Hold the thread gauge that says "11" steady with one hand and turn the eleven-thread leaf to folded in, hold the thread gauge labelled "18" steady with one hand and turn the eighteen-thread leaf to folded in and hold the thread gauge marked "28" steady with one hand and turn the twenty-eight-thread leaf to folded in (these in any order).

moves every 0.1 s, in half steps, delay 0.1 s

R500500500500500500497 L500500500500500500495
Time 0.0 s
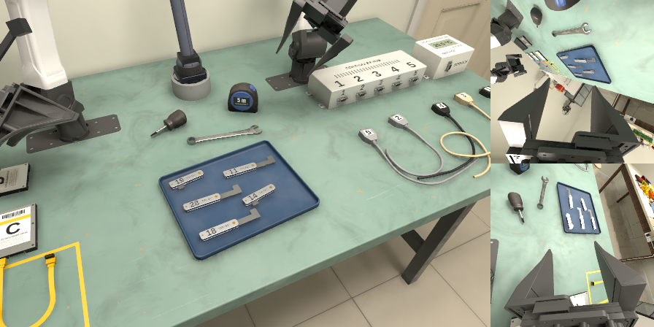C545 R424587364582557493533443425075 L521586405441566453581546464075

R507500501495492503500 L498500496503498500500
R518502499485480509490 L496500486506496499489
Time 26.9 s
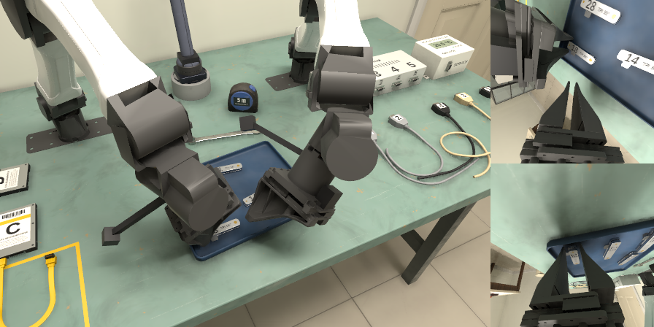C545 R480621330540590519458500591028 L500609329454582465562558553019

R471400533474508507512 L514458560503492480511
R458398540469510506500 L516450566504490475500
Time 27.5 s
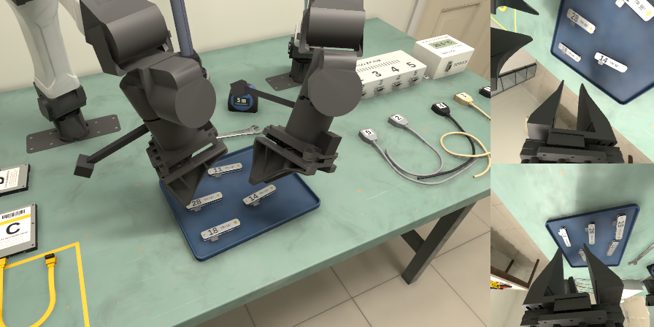C545 R471601338536593495465518592040 L503600342473589464568544558030

R461460530483508505500 L515470542501494486500
R475476521 L509482527502496491500
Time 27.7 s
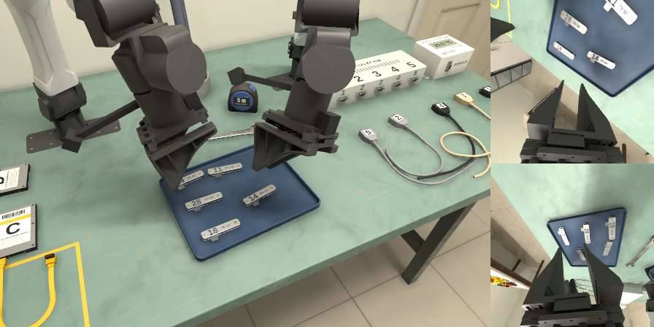C545 R466596342534593487467525591040 L505597347479591464569540560030

L505488519
R491496508
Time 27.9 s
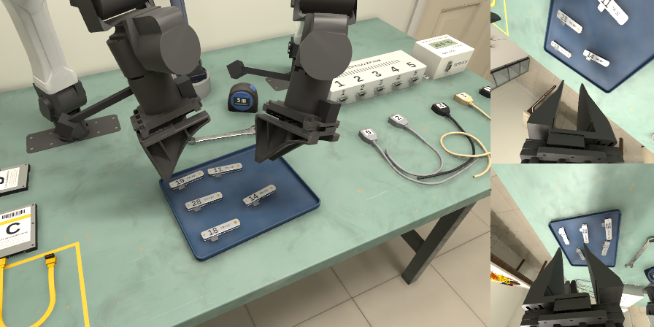C545 R465594343533593485468526591040 L506596348481592465569538561030

hold
hold
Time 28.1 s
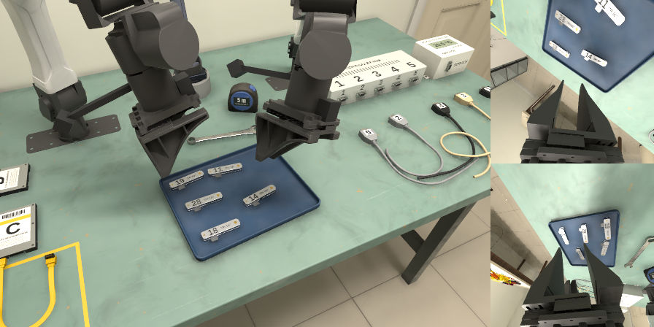C545 R465594343533593485468526591040 L506596348481592465569538561030

hold
hold
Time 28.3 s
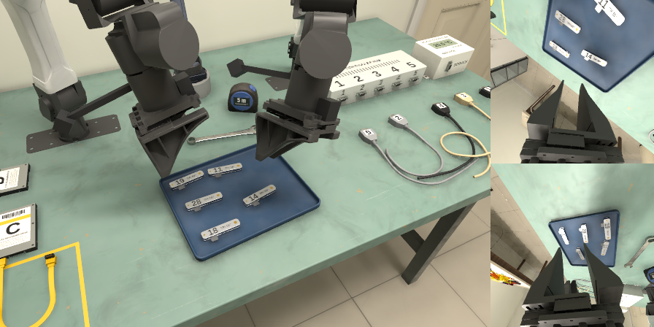C545 R465594343533593485468526591040 L506596348481592465569538561030

hold
hold
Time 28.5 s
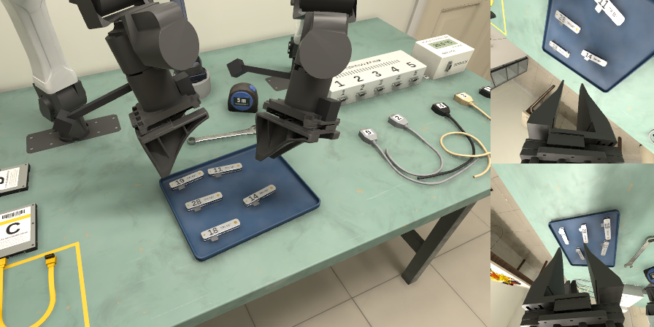C545 R465594343533593485468526591040 L506596348481592465569538561030

hold
hold
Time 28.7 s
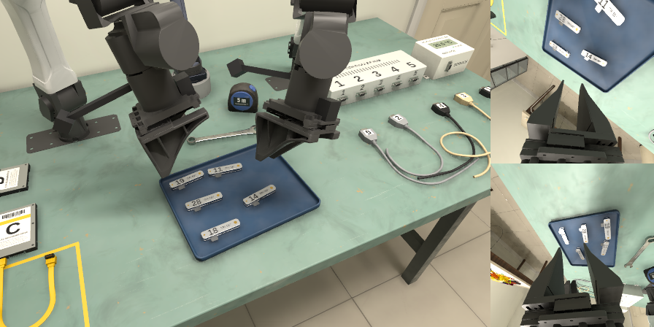C545 R465594343533593485468526591040 L506596348481592465569538561030

hold
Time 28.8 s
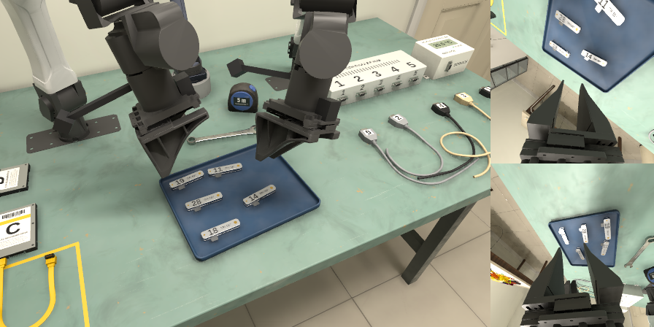C545 R465594343533593485468526591040 L506596348481592465569538561030

hold
hold
hold
hold
hold
hold
hold
hold
hold
hold
hold
hold
hold
hold
hold
hold
hold
hold
hold
hold
hold
hold
hold
hold
hold
hold
hold
hold
hold
hold
hold
hold
hold
hold
hold
hold
hold
hold
hold
hold
hold
hold
hold
hold
hold
hold
hold
hold
hold
hold
hold
hold
hold
L501492506
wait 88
done
